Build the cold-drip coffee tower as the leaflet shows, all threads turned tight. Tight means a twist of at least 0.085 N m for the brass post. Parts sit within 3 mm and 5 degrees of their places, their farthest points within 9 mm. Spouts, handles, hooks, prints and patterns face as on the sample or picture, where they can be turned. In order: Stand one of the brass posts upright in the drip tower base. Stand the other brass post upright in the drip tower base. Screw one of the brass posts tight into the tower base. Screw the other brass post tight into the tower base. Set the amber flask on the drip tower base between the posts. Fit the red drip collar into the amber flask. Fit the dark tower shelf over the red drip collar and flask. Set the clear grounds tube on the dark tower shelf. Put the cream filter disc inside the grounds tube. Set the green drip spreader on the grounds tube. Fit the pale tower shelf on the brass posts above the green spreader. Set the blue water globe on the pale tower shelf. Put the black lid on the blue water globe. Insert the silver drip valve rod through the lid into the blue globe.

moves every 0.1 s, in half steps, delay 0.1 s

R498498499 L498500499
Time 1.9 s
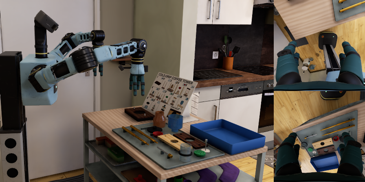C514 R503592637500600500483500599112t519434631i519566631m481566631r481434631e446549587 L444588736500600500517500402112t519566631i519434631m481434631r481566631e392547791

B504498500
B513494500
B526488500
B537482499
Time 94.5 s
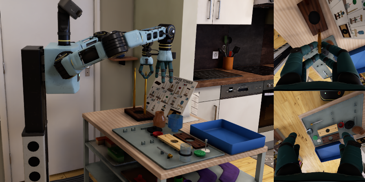C514 R535574628500600499484501599112t519434631i519566631m481566631r481434631e478531577 L519598758500600500599500489005t519511629i519490630m481495628r481505628e444542776

L478496506500646500500
L478496511500646500500
L484496514500644500500
L487496517500644500500
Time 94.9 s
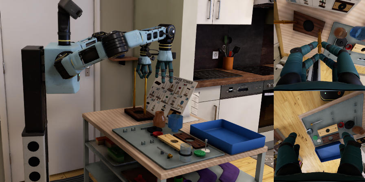C514 R535574628500600499484501599112t519434631i519566631m481566631r481434631e478531577 L516598759500600500558500419005t519511629i519490630m481495628r481505628e441543779

L491494518500644500500e497504503
L495494519500646500500
L499494518500646500500
L505494518500646500500
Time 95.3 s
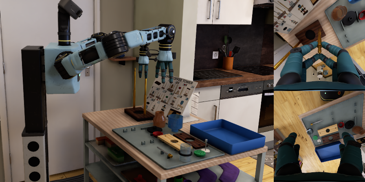C514 R535574628500600499484501599112t519434631i519566631m481566631r481434631e478531577 L515598763500600500480500402005t518511629i519490630m481495628r481505628e440544780

L510494517500646500500
L513494514500646500500
L516494511500646500500e518498486
L517496507500638500500
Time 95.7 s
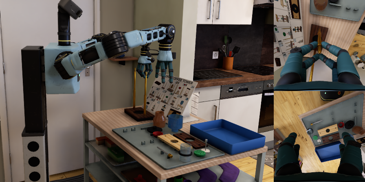C514 R535574628500600499484501599112t519434631i519566631m481566631r481434631e478531577 L517598766500600500414500449005t518511629i519490630m481495628r481505628e441546780

L512494501501598498500
L504494499501554498500
hold
Lt500479489i499533477m500526482r500474482
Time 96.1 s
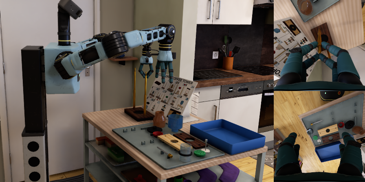C514 R535574628500600499484501599112t519434631i519566631m481566631r481434631e478531577 L519598766500600501400500500005t518511629i519490630m481495628r481505628e443546779

Lt500485493i499526484m500519489r500481489
Lt500489496i499520490m500512494r500487494
Lt500494498i499511496m500507497r500493497
L496496499500496500500t500499500i500501500m500501500r500499500
L496496499500494500500t500501499i500498499m500498499r500501499
L496496499500492500500t500503499i500497499m500497499r500503499
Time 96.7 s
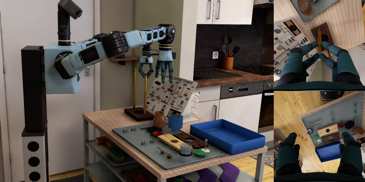C514 R535574628500600499484501599112t519434631i519566631m481566631r481434631e478531577 L519597766500600501400500500008t519513631i519488631m481493629r481506629e443546779

L492498500500466500500
L484500498500420500500
L477500494498378499500i500498500m500496501r500505501
L475500487498354499500t500501501i500497500m500494502r500506502
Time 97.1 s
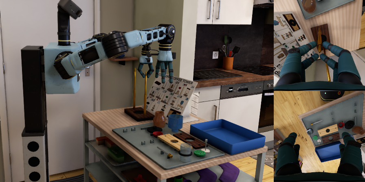C514 R535574628500600500484500599112t519434631i519566631m481566631r481434631e478531577 L518597766500600501404500474013t519515630i519486630m481491628r481509628e442546779

L478498482498346499500i500497501m500493503r500507503
L483498479500344500500t500502501e494490500
L488498476500344500500e499488498
L492498475500344500500m500498500r500502500e502484494
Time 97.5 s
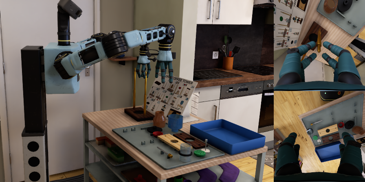C514 R535574628500600499484501599112t519434631i519566631m481566631r481434631e478531577 L515597764500600500458500409018t519517631i519483631m481484631r481516631e440546781

L497500474500344500500m500498500
L503500474501344498500r500501500
L509500475501344498500
L514498479501344498500
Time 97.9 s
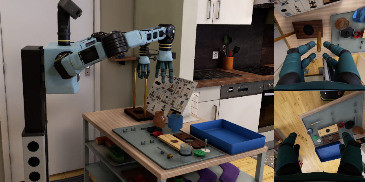C514 R535574628500600499484501599112t519434631i519566631m481566631r481434631e478531577 L515597760500600501544501410019t519517631i519482631m481483631r481517631e440543780

L517498484500346500500
L520498489500346500500e525490478
L521498493500344500500e523486477
L521498499501344498500e520486479
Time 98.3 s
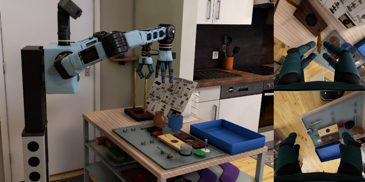C514 R535574628500600499484501599112t519434631i519566631m481566631r481434631e478531577 L518597757499600501597501477019t519517631i519482631m481482631r481517631e443542777

L522498504501344498500
L520498510501344498500
L517498515501344498500
L514498518501344498500
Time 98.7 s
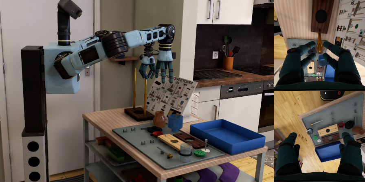C514 R535574628500600499484501599112t519434631i519566631m481566631r481434631e478531577 L522597758500600501578500562019t519517631i519482631m481482631r481517631e446540774

L509498521501344498500
L504498524501344498500e505490491
L498498524501344498500
L492498523501346498500
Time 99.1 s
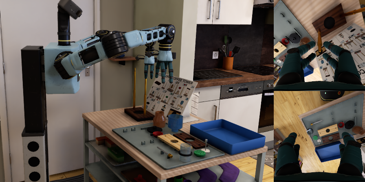C514 R535574628500600499484500599112t519434631i519566631m481566631r481434631e478531577 L524597762500600501501499600019t519517631i519482631m481482631r481517631e448540773

L486498521500346500500
L482500520498346499500
L482500514498370499500
L487498509501418498500
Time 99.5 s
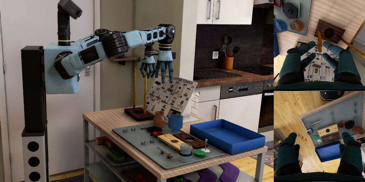C514 R535574628500600500484500599112t519434631i519566631m481566631r481434631e478531577 L522597765500600500423500564019t519517631i519482631m481482631r481517631e446538774

L491498502
hold
L497498497500498500500
hold
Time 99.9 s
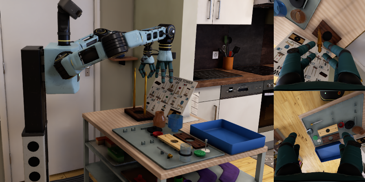C514 R535574628500600500484500599112t519434631i519566631m481566631r481434631e478531577 L521597766500600501410500543019t519517631i519482631m481482631r481517631e444537775

Lt500496500i500505500m500504500r500496500
L498498499500502500500
L498498499500504500500t500496500i500505500m500504500r500496500
L498500499500506500500t500496500i500504500m500504500r500496500
L498500499500506500500t500501500i500501500m500502500r500498500
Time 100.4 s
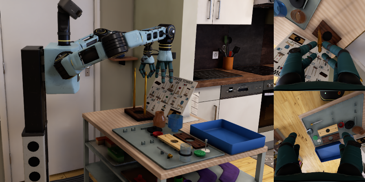C514 R535574628500600499484501599112t519434631i519566631m481566631r481434631e478531577 L521597766500600501410500543011t519514631i519487631m481486631r481514631e445537774

L499500498500508500500t500489495i500519491m500517492r500483492
L501500498500516500500t500477487i500534477m500532479r500468479
L504498493500554500500t500472482i500540468m500536471r500464471e511500491
L509498488500596500500t500473483i500538470m500531475r500469475e516504488
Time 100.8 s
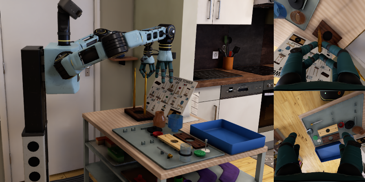C514 R535574628500600500484500599112t519434631i519566631m481566631r481434631e478531577 L522597766500600500412500548006t519512630i519490630m481495628r481505628e445538774

L511496482500628500500t500472482i500540467m500533473r500467472e518506486
L510496480500640500500t500471482i500541466m500534472r500466471e518508488
L504496476500644500500i500541465
L501496475500644500500
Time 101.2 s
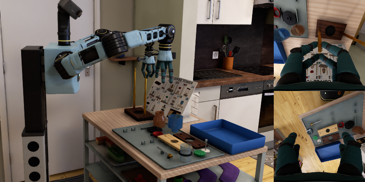C514 R535574628500600499484501599112t519434631i519566631m481566631r481434631e478531577 L523597764500600500456500590005t519511629i519490630m481495627r481505627e447538773

L497496474502644501500
L492496477502644501500
L487496478502644501500
L482496481499646502500
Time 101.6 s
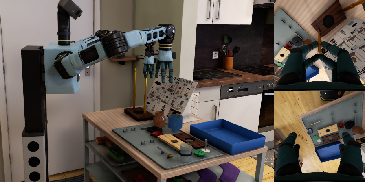C514 R535574628500600499484501599112t519434631i519566631m481566631r481434631e478531577 L523597760500600501536499593004t519511629i519490630m481495627r481505627e447540773

L479496484499646502500e494504507
L476496487500646500500e489502509
L475496491500644500500
L474496495500644500500
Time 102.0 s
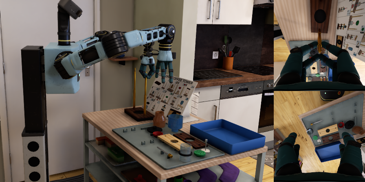C514 R535574628500600499484501599112t519434631i519566631m481566631r481434631e478531577 L521598757500600500593500536004t519511629i519490630m481495627r481505627e446541775

L475496499502644501500
L476496506502646501500
L478496511502646501500
L480496513500646500500e489506511
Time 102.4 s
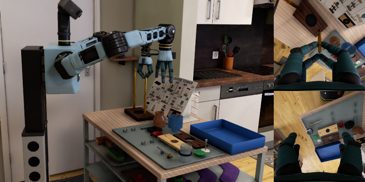C514 R535574628500600499484501599112t519434631i519566631m481566631r481434631e478531577 L517598758500600501590500456004t519511629i519490630m481495627r481505627e443543778

L485496517500644500500e492504508
L489496518500644500500e492504506
L493496519500646500500e497504503
L499496520500646500500e499508502
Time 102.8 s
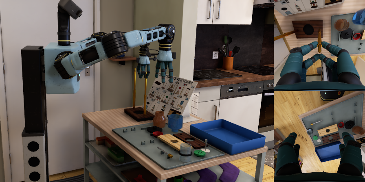C514 R535574628500600499484501599112t519434631i519566631m481566631r481434631e478531577 L515598761500600500528500404004t519511629i519490630m481495627r481505627e440544780

L503496519500646500500
L507496519500646500500
L510494515500646500500
L513494512502646501500
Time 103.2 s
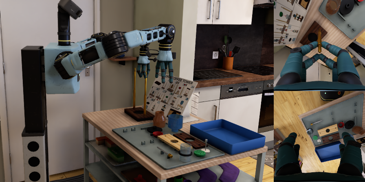C514 R535574628500600499484501599112t519434631i519566631m481566631r481434631e478531577 L515598764500600500448500415004t519511629i519490630m481495627r481505627e440545780

L516494509500644500500
L517496505500636500500e521500485
L513494499500598500500
L505494497501556498500
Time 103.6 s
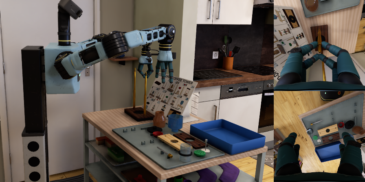C514 R535574628500600499484501599112t519434631i519566631m481566631r481434631e478531577 L518598766500600500402500480004t519511629i519490630m481495627r481505627e442547779

hold
hold
L496494499500500500500
hold
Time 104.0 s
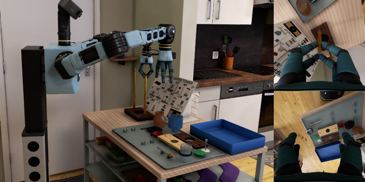C514 R535574628500600499484501599112t519434631i519566631m481566631r481434631e478531577 L519598766500600501400500505004t519511629i519490630m481495627r481505627e443546779

Lt500485493i500525486m500519488r500480488
L496494499500496500500t500499500i500499500m500499500r500499500
L496496499500494500500t500502500i500498500m500498500r500502500
L494496498500490500500t500503500i500497500m500497500r500503500
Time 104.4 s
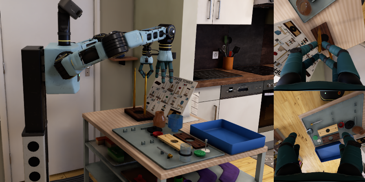C514 R535574628500600499484501599112t519434631i519566631m481566631r481434631e478531577 L519597767500600501400500503008t519512630i519488631m481493628r481506628e443546779

L492498498498466499500
L486500496498426499500
L481500495498388499500t500499500
L476498489500368500500t500501500i500498500m500496501r500505501
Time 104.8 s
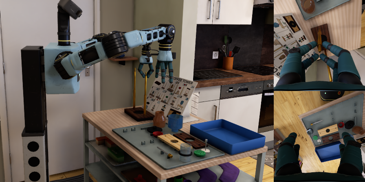C514 R535574628500600500484500599112t519434631i519566631m481566631r481434631e478531577 L518597766500600500402500479012t519515630i519486631m481491628r481508628e442546779

L477498485500360500500i500497500m500494502r500507502e493492504
L480498482500358500500t500502501m500494503r500507502e493490502
L485500479500356500500t500502501i500498500m500495502r500505502e494490500
L490498477500356500500e499492498
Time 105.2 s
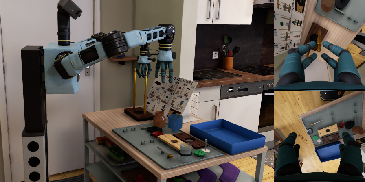C514 R535574628500600499484501599112t519434631i519566631m481566631r481434631e478531577 L515597764500600501447500415016t519516631i519484631m481486630r481514630e440545780

L494500476500356500500m500497501r500502501e504492495
L501498475501356498500
L504498476501356498500
L508498479501356498500r500501500
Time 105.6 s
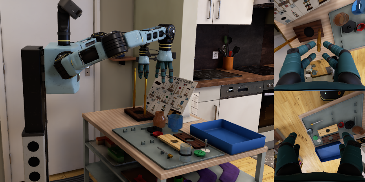C514 R535574628500600499484501599112t519434631i519566631m481566631r481434631e478531577 L515597760500600501526501403018t519517631i519483631m481483631r481517631e440544780

L511498482500356500500
L515500483498356499500e522490481
L513500489500382500500
L508498494501426498500
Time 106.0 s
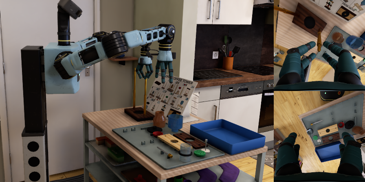C514 R535574628500600499484501599112t519434631i519566631m481566631r481434631e478531577 L517597758500600500588500453018t519517631i519483631m481483631r481517631e442543778

L503498497501466498500
L498498499
hold
hold
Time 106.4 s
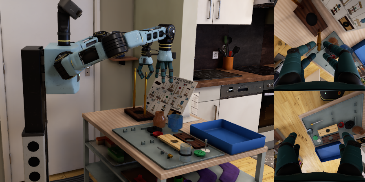C514 R535574628500600500484500599112t519434631i519566631m481566631r481434631e478531577 L518597757500600500597500475018t519517631i519483631m481483631r481517631e443542777

L498498501500502500500t500495500i500504500m500505500r500496500
L498498501500504500500
L496498501500506500500t500495500i500504500m500505500r500496500
L496498501500506500500t500497500i500504500m500504500r500495500
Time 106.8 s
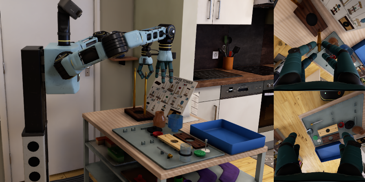C514 R535574628500600500484500599112t519434631i519566631m481566631r481434631e478531577 L518597757500600500596500474011t519513631i519486631m481486631r481514631e443542777

L496498501500506500500t500498499i500503499m500503499r500497499
L496498501500506500500t500495498i500508497m500508497r500493497
L496500499500508500500t500491496i500513494m500512494r500489495
L494500500500518500500m500510495
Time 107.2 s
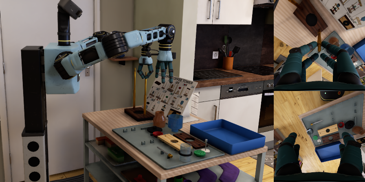C514 R535574628500600500484500599112t519434631i519566631m481566631r481434631e478531577 L518597757500600500595500470008t519512631i519488631m481492629r481509629e443542777

L489498503500554500500t500490497i500513495m500508497r500492497
L483498508500596500500t500491497m500507497
L480498511500628500500
L481498518500642500500e491506510
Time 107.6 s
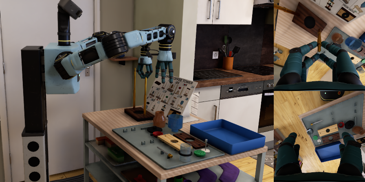C514 R535574627500600500484500599112t519434631i519566631m481566631r481434631e478531577 L516597758500600500580500440007t519511631i519488631m481494629r481506629e442543778

L486498521500648500500
L490498522502648501500
L496498524502648501500
L500498523500648500500
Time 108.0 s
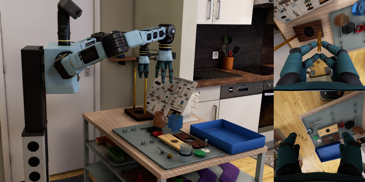C514 R535574628500600500484500599112t519434631i519566631m481566631r481434631e478531577 L514597761500600500509500400007t519511631i519488631m481494629r481506629e440544780

L506498522500648500500
L507500521500640500500e510502494
L505498514502600501500
L500498508502556501500
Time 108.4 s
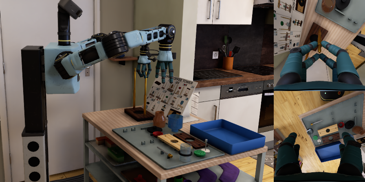C514 R535574627500600500484500599112t519434631i519566631m481566631r481434631e478531577 L516597765500600500433500426006t520511631i519489631m481494629r481506629e440546781

hold
hold
L495498503500500500500
hold
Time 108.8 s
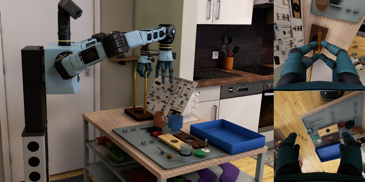C514 R535574627500600500484500599112t519434631i519566631m481566631r481434631e478531577 L517597765500600501422501437006t520511631i519489631m481494629r481506629e440545780

hold
L493500502500496500500t499496498i500506497m500504498r500496498
L493500502500494500500t501500500i500499500m500499500r500499500
L493498502500492500500t500502500i500498500m500498500r500502500
L493498502500490500500t500504500i500496500m500496500r500504500
L496500501500488500500t499506500i500495500m500494501r500507501
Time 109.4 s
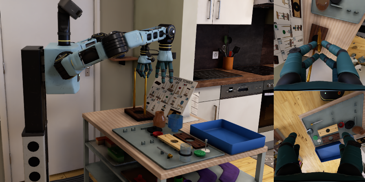C514 R535574627500600500484500599112t519434631i519566631m481566631r481434631e478531577 L516597765500600501424501436009t521512631i519487631m481493629r481507629e440545780

L496500499500490500500t499505500i500496500m500493501r500507501
L497500497500492500500t499502500i500498500m500493501r500506501
Lt499500500m500495501r500504501
Lm500497501r500503501
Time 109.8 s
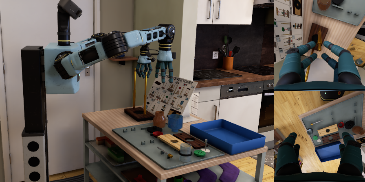C514 R535574628500600499484501599112t519434631i519566631m481566631r481434631e478531577 L516597766500600501427500431019t520518631i519482631m481486630r481514630e440545780

hold
L498498499
hold
L499498498t500495500i500505500m500504500r500496500
L499498498500502500500
Lt500495500m500504500r500496500
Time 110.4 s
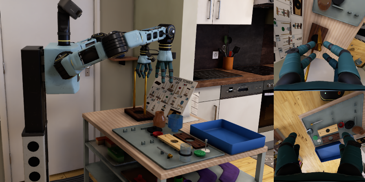C514 R535574628500600499484501599112t519434631i519566631m481566631r481434631e478531577 L516597766500600501428500431017t519516631i519483631m481484631r481516631e440545780

L499498498t500495500i500505500m500504500r500496500
L499498498500502500500t499500500i500505500m500504500r500496500
Li500500499m500504500r500496500
L498500499500504500500i500499499m500504500r500496500
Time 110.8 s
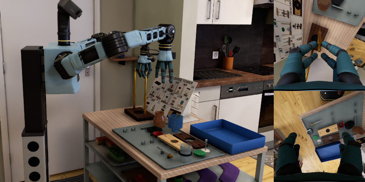C514 R535574628500600499484500599112t519434631i519566631m481566631r481434631e478531577 L516597765500600501427500431009t519513632i519487632m481489631r481511631e440545780

Lt500500499m500504500r500496500
Lm500504500r500496500
L498498499500502500500t501493498i500508497m500507497r500493497
Lt500481491i500527486m500525484r500475484
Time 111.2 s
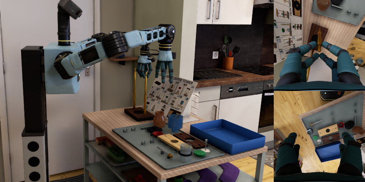C514 R535574628500600499484501599112t519434631i519566631m481566631r481434631e478531577 L516597765500600500426500433011t518514631i519486631m481493631r481507631e441545780

L498498499500502500500t500472483i500540472m500537469r500463469
L498498499501504498500t500470480i500542466m500539464r500461464
hold
L500498500500514500500
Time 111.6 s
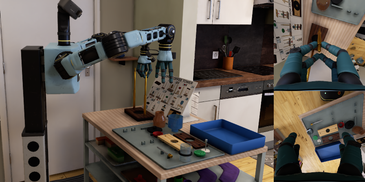C514 R535574628500600499484500599112t519434631i519566631m481566631r481434631e478531577 L516597765500600501425500434005t518510630i519489630m481495629r481505629e441545780

L501498502500532500500
L505498504500548500500
L505496504500556500500
L507496504500560500500
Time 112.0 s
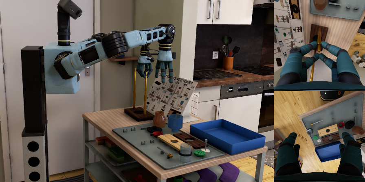C514 R535574628500600499484500599112t519434631i519566631m481566631r481434631e478531577 L517597766500600501416500445004t519510630i519489630m481495629r481505629e441546780

L508498502500560500500
L506498502500550500500
hold
L501496498500514500500
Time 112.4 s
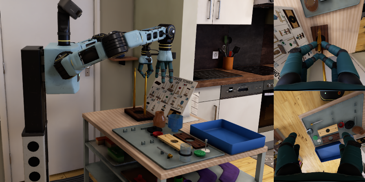C514 R535574628500600499484501599112t519434631i519566631m481566631r481434631e478531577 L518597766500600501403500475004t519510630i519489630m481495629r481505629e442546779

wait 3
Lt499477487i501534477m500532476r500468476
Lt500492497i500513495m500512494r500488494
Lt500501500i500499500m500499500r500501500
Lt500503500i500497500m500497500r500503500
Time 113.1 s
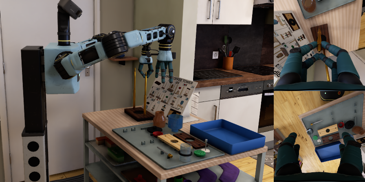C514 R535574628500600499484501599112t519434631i519566631m481566631r481434631e478531577 L518597767500600501402500481006t520511630i519489630m481495630r481505630e442546779

Lt500504500i500495500m500495500r500504500
hold
Li500499500
Lt499501500i500499500m500494500r500506500
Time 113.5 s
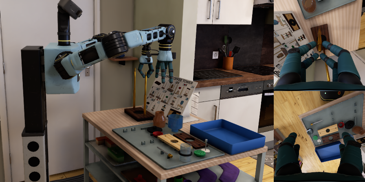C514 R535574628500600499484500599112t519434631i519566631m481566631r481434631e478531577 L518597766500600501402500481014t520515630i519484631m481490630r481509630e443546779

Lm500494500r500507500
Lt499501501m500495501r500506501
Lm500497501r500504501
Li500499501m500498501
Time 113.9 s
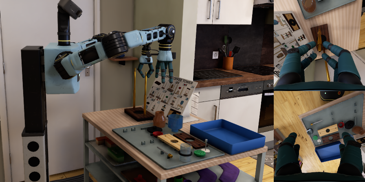C514 R535574628500600499484501599112t519434631i519566631m481566631r481434631e478531577 L518597766500600501402500481016t519516631i519484631m481485630r481515630e443546779

Lt500501500
Li500499500
L498494499
L498476499
L496452499
L496432499
